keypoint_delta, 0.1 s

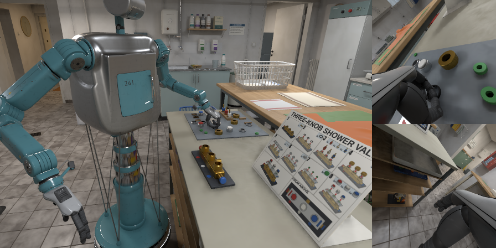R -333 539 520, 0 100 0, 81 0 -59, 96, tips 15 -12 123, 21 106 124, 4 106 125. L 178 532 1314, -1 100 0, -92 -1 38, 0, tips 18 -38 106, 19 -52 108, 6 -44 72. Base. Camera 1337, 0 36 93, 100 -1 0

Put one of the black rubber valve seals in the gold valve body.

L500490499t500497498i501504498m500500498 B500500500
